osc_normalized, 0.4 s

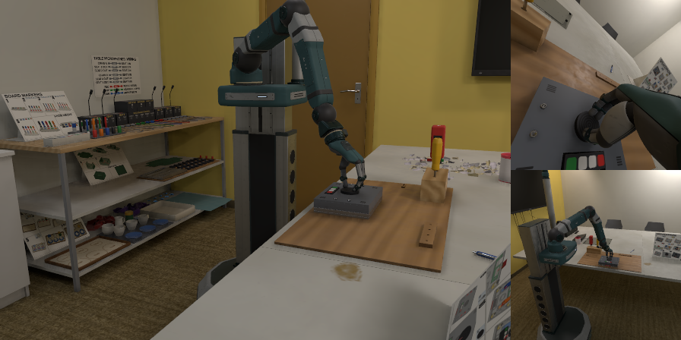R 377 494 75, 4 -1 -100, 52 86 1, 27, tips 15 26 124, 24 67 125, 6 69 125. Base. Camera 1638 762 416, -88 -41 -22, -42 91 -1

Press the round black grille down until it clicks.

[-0.001, 0.010, 0.065, 0.000, 0.000, 0.000, 0.29, 0.000, -0.007, 0.004, 0.003, 0.012, 0.002, 0.000, 0.000, 0.000, 0.000, 0.000, 0.000]
